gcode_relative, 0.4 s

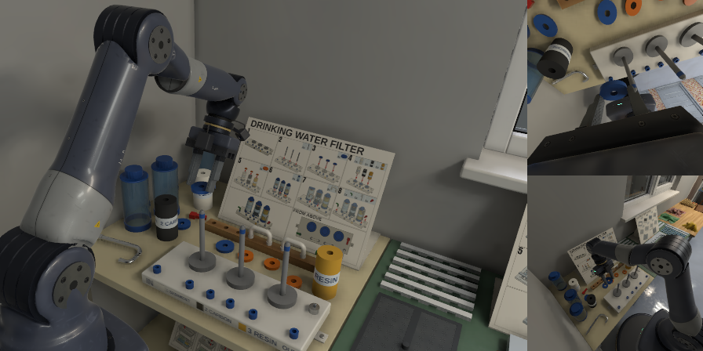R 489 48 209, -47 0 -88, 0 -100 0, 44. Base. Camera -217 -490 686, 79 42 -45, 50 -87 6

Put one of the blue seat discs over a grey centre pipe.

G91 G1 X-40.3 Y-33.4 Z-7.3 A0.0 B0.0 C0.0 S33.6
